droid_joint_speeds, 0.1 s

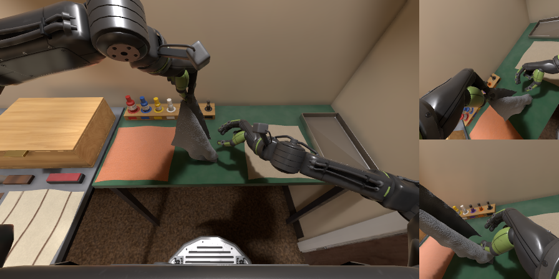R joints 44 51 -68 129 12 -46 119, 449 -41 111, 19 80 -58, 98 -19 5, 30, tips 15 24 124, 23 69 126, 6 70 126, -10 41 66, -21 39 60. L joints 104 38 -80 120 74 -80 60, 440 53 275, 4 -2 -100, -91 41 -5, 0, tips 6 -48 122, 19 -44 123, 6 -45 62, -10 -43 56, -22 -42 51. Torso joints 383. Base. Head 0 52. Camera 97 0 545, 62 0 -79, 0 -100 0

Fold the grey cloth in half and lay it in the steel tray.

[-0.08, -0.06, 0.00, -0.02, -0.24, 0.02, 0.40, 0.68, 0.000, 0.000, 0.000, 0.000, 0.000, 0.000, 0.000, 0.000, 0.000, 0.000, 0.000, 0.000, 0.000, 0.000, 0.000, 0.00, 0.00, 0.00, 0.00, 0.00, 0.00, 0.00, 1.00, 0.000, 0.000, 0.000, 0.000, 0.000, 0.000, 0.000, 0.000, 0.000, 0.000, 0.000, 0.000, 0.000, 0.000, 0.000, 0.001, 0.000, 0.000, 0.00, 0.00, 0.00]
